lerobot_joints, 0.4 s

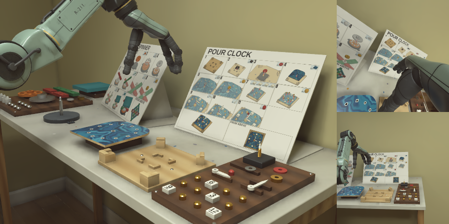R joints -31 30 99 -18 -97 24, 652 292 1040, 0 0 -100, 100 0 0, 115, tips 19 -13 148, 27 125 149, 5 126 150, -16 126 145. Torso joints 696. Camera 397 -686 1164, 29 93 -24, 95 -30 0
{"j1.pos": -31.2, "j2.pos": 30.5, "j3.pos": 99.4, "j4.pos": -18.3, "j5.pos": -96.8, "j6.pos": 23.6, "grip.pos": 100, "thumb_x.pos": 19.3, "thumb_y.pos": -12.8, "thumb_z.pos": 147.6, "index_x.pos": 27.3, "index_y.pos": 125.1, "index_z.pos": 149.1, "middle_x.pos": 5.1, "middle_y.pos": 125.7, "middle_z.pos": 149.9, "ring_x.pos": -16.3, "ring_y.pos": 126.1, "ring_z.pos": 145.5, "t1.pos": 696.3}

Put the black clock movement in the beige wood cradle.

{"j1.pos": -31.2, "j2.pos": 31.1, "j3.pos": 99.9, "j4.pos": -18.4, "j5.pos": -97.8, "j6.pos": 23.3, "grip.pos": 100, "thumb_x.pos": 19.3, "thumb_y.pos": -12.8, "thumb_z.pos": 147.6, "index_x.pos": 27.3, "index_y.pos": 125.1, "index_z.pos": 149.1, "middle_x.pos": 5.1, "middle_y.pos": 125.7, "middle_z.pos": 149.9, "ring_x.pos": -16.3, "ring_y.pos": 126.1, "ring_z.pos": 145.5, "t1.pos": 676.7}
